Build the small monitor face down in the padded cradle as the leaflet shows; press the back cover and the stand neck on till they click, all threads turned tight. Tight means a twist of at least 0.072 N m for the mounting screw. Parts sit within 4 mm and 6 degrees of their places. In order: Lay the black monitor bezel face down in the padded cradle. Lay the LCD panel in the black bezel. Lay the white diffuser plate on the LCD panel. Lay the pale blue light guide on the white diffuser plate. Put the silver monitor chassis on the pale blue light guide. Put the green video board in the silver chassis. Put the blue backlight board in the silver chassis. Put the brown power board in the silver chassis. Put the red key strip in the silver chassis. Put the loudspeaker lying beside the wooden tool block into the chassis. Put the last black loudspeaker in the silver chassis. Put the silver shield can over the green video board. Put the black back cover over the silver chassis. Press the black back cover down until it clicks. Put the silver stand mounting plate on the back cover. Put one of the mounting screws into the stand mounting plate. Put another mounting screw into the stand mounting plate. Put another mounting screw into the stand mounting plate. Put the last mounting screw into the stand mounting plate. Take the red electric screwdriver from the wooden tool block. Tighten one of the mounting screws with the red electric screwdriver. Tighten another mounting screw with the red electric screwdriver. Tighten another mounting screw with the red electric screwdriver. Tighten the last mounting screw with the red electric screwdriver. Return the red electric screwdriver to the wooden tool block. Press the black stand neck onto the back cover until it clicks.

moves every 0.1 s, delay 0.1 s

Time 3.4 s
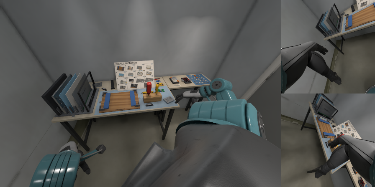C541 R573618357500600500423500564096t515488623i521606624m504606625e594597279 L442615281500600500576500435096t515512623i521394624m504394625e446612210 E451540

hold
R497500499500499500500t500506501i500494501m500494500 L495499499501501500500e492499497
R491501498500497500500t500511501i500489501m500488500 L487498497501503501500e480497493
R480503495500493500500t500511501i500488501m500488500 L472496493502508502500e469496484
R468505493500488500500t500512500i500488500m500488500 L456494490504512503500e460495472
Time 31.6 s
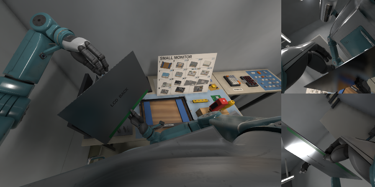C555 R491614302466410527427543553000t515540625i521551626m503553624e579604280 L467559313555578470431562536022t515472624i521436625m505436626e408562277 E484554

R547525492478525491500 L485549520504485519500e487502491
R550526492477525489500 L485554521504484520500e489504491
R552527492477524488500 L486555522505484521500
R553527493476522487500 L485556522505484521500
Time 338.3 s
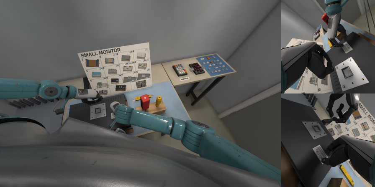C559 R468647303500600500443500582019t515529624i521564625m504564625e553596263 L436631312503600504410505457000t518465606i519447608m507456565e372535270 E516558

L486509484496488501500e497500487
L488510485496489501500e496504485
L488510485496488501500
L488511485496488501500
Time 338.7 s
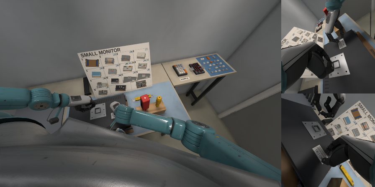C559 R468646303500600500443500582019t515529624i521564625m504564625e553596263 L429634304502600498419500442000t518465606i519447608m507456565e371532264 E516558

L492512490499490501500
L496514494501492501500
L499514496501493501500e498518490
Re500501501 L499515496501493501500e500514495
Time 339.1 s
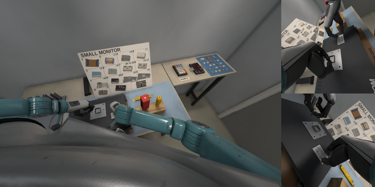C559 R468646303500600500443500582019t515529624i521564625m504564625e553596263 L426639300501600497428499431000t518465606i519447608m507456565e370537256 E516558

L499515496501493501500e501510499
L496514497501493502500e501504510
L498513497502493501500t500497499i501505497m500499499e503500523
L501513498e504501525
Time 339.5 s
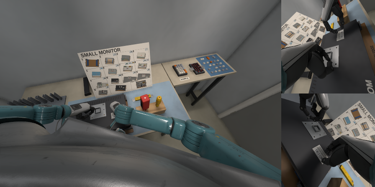C559 R468646303500600500443500582019t515529624i521564625m504564625e553596263 L425646299499600499435498424000t518465606i519447608m507456565e370542257 E516558

L503511500e504503520
L501507501500500499500
hold
hold
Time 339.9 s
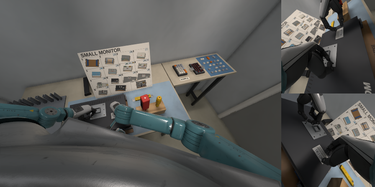C559 R468646303500600500443500582019t515529624i521564625m504564625e553596263 L426650298500600500437500422000t518466607i520448608m507455564e371543265 E516558

hold
L499501500
L499502500
L499503500
L499503500
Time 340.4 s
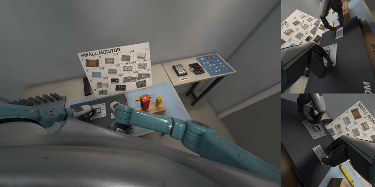C559 R468646303500600500443500582019t515529624i521564625m504564625e553596263 L426650299500600500437500422000t518466607i520448608m507455564e371543265 E516558

L499503499
L500503499
L500503500
L500503500
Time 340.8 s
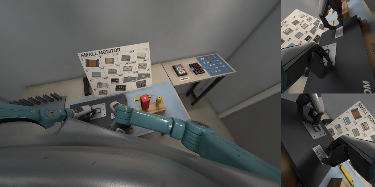C559 R468646303500600500443500582019t515529624i521564625m504564625e553596263 L425651298500600500437500422000t518466607i520448608m507455564e372543267 E516558

L500502500
hold
hold
Lt500498499i500502499
Lt500499500i500501500
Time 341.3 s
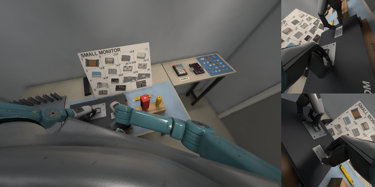C559 R468646303500600500443500582019t515529624i521564625m504564625e553596263 L425652298500600500437500422000t518466607i520448608m507455564e372543268 E516558

Lt500501500i500499500
Lt500502500i500498500
Lt500503500i500497500
Lt500505501i499491500m500501504
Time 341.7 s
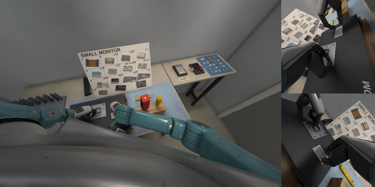C559 R468646303500600500443500582019t515529624i521564625m504564625e553596263 L425652298500600500437500422000t518467607i520447608m507455564e372543268 E516558

Lt500502500m500500506
Lt500499499m500500506
Li499498500m500500506
hold
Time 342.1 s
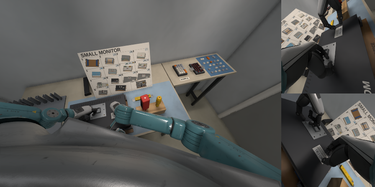C559 R468646303500600500443500582019t515529624i521564625m504564625e553596263 L425652298500600500437500422007t518470607i519438608m507456569e372543268 E516558

hold
Lm500500502
hold
hold
L501489501t500503500i500497499
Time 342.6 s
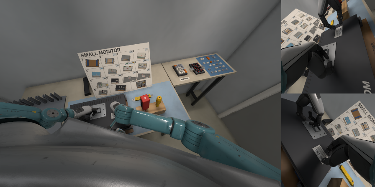C559 R468646303500600500443500582019t515529624i521564625m504564625e553596263 L425652298500600500437500422006t518468606i518438608m507456574e372543268 E516558

L505479503500502500500
L517473509500508500500
L529473515500513500500
L542480522500517500500
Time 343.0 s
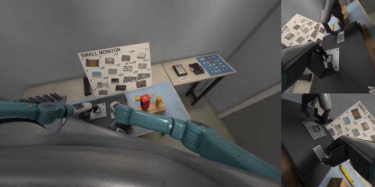C559 R468646303500600500443500582019t515529624i521564625m504564625e553596263 L430643301500600500432500427010t518471606i518435607m507456575e371541263 E516558

L553490527500520500500
L560497530500522500500
L562499531500523500500
L562500532500523500500
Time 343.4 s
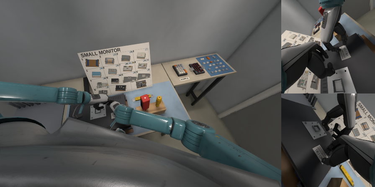C559 R468646303500600500443500582019t515529624i521564625m504564625e553596263 L452640312500600500413500450010t518471606i518435607m507456575e376546278 E516558

L562500532500522500500
L561499531500521499500
L558499530500521500500e559494552
L556500530501521500500e557502539
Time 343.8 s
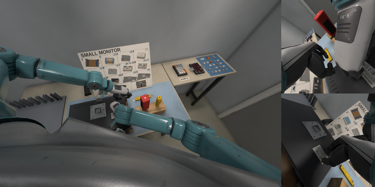C559 R468646303500600500443500582019t515529624i521564625m504564625e553596263 L478640326500600500402500480010t518471606i518435607m507456575e395550304 E516558

L558500530501521500500e556515528
L560502530500521499500
L558507528500521499500
L550517524500520499500
